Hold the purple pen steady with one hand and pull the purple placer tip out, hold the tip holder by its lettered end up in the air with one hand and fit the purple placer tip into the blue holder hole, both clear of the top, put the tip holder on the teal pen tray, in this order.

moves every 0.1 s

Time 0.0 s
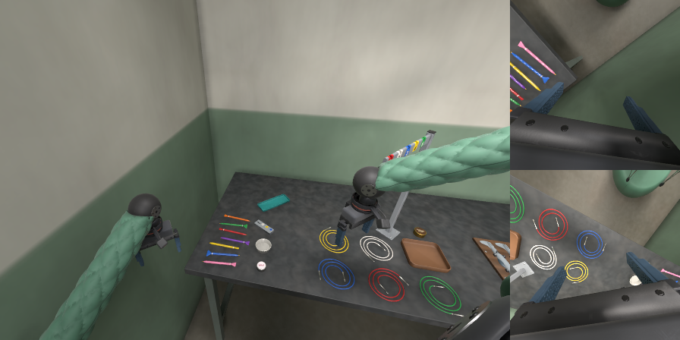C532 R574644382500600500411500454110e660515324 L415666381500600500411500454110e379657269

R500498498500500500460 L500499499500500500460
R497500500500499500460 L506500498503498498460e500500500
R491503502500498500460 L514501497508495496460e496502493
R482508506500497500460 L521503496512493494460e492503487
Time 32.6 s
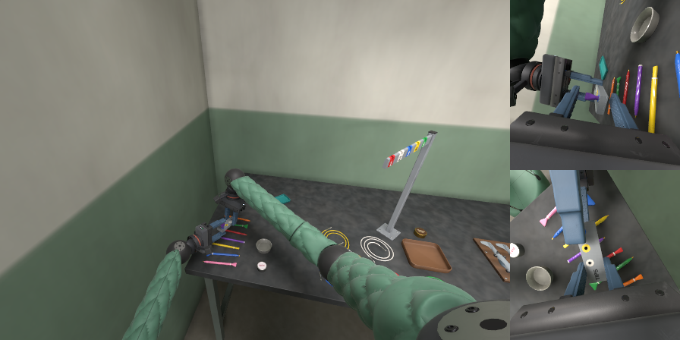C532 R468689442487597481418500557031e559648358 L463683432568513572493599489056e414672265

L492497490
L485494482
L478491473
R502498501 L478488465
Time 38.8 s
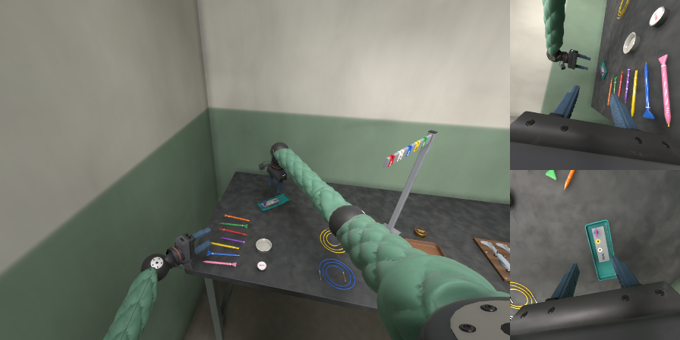C532 R521680493493600496451500587060e567623375 L452674410568513572493599489056e401678244

done
